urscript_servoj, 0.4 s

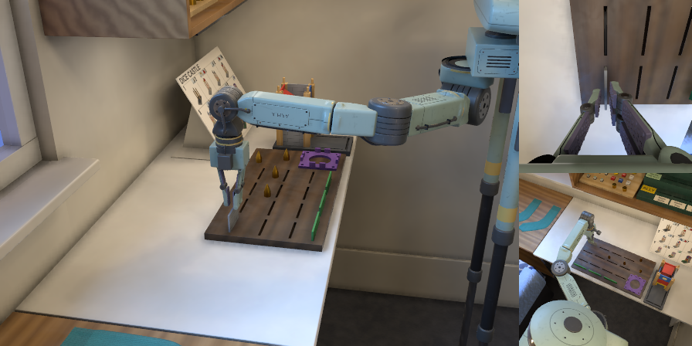R joints -64 98 89 65 84 94 89, 775 327 90, 0 0 -100, -100 2 0, 14. Torso joints 618. Base. Camera 410 1566 770, 21 -88 -43, -98 -22 -3
servoj([-1.1117, 1.7023, 1.5475, 1.1396, 1.4595, 1.6483, 1.5591])
rq_move(225)
set_torso([0.618])
set_base([0.000, 0.000, 0.0000])

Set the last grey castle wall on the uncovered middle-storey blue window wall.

servoj([-1.1164, 1.6823, 1.5615, 1.1524, 1.4726, 1.6253, 1.5549])
